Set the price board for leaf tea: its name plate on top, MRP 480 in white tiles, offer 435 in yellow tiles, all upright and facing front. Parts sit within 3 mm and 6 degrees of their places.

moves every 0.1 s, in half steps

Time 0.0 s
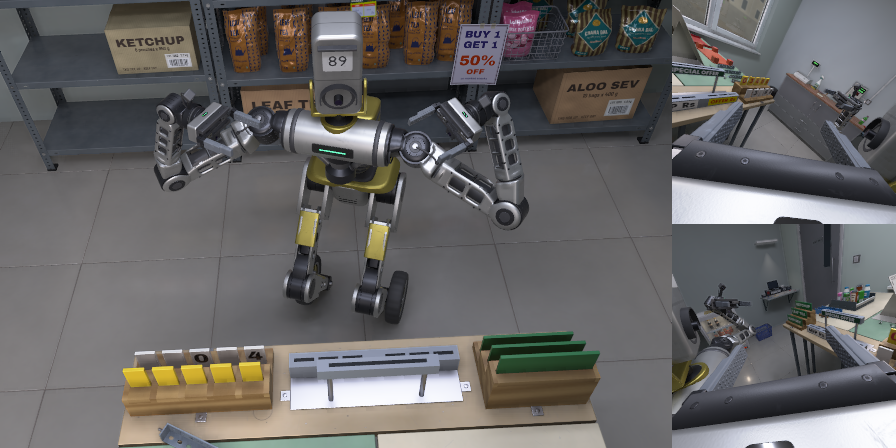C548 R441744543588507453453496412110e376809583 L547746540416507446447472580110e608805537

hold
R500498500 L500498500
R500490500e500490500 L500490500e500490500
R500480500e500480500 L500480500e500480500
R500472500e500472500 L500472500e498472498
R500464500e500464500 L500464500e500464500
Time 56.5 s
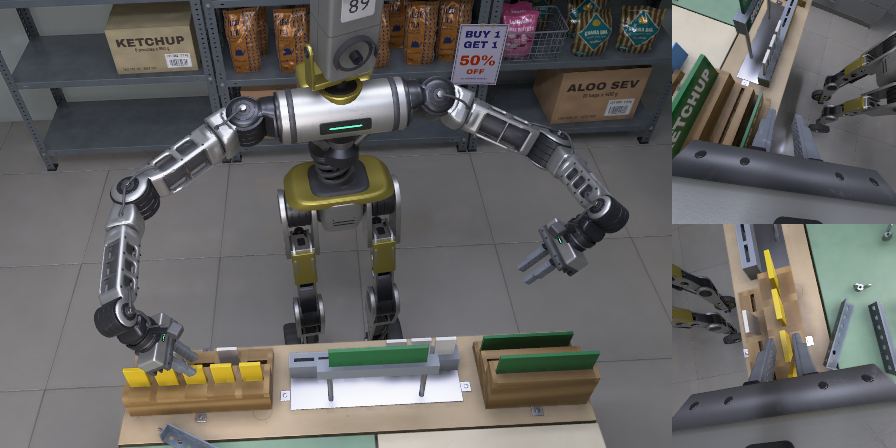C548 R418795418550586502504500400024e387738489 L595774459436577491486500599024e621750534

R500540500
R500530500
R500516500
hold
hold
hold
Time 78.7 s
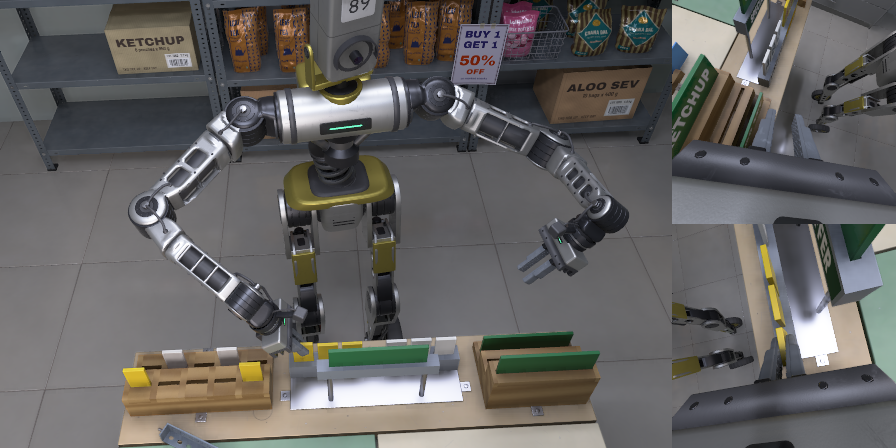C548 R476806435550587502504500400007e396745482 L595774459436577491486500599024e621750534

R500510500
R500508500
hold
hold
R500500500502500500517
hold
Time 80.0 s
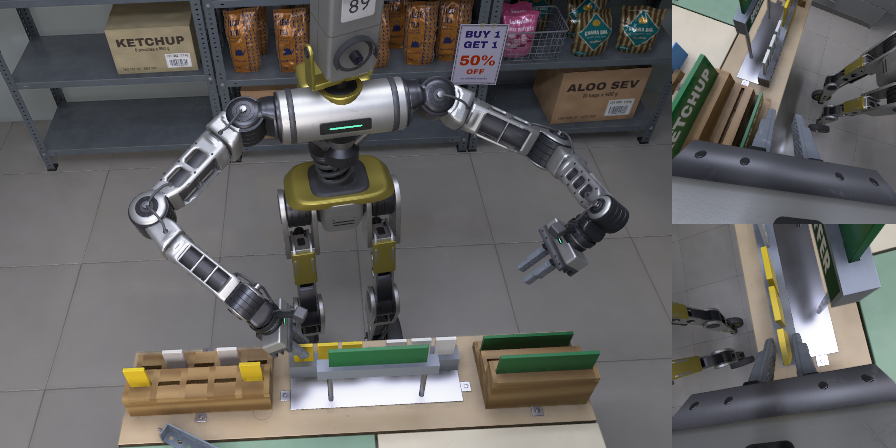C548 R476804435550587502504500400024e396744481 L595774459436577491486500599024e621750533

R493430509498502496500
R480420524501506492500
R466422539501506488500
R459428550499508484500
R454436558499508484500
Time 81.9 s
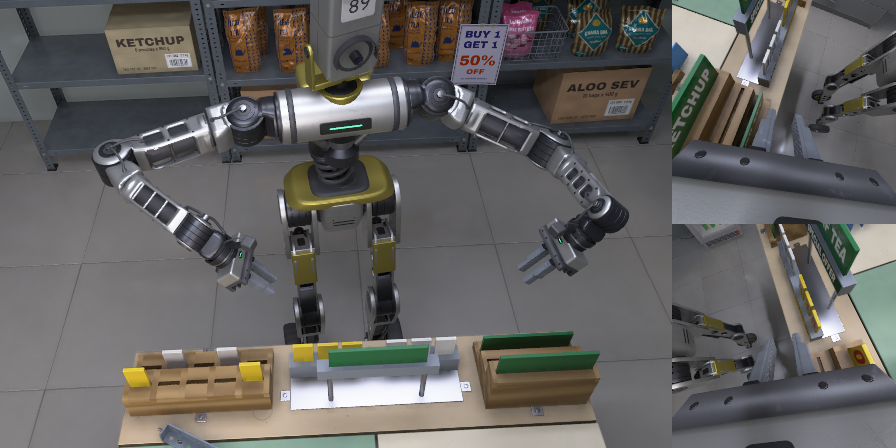C548 R460774454564577496494500400024e374731508 L595774459436577491486500599024e621750534

done
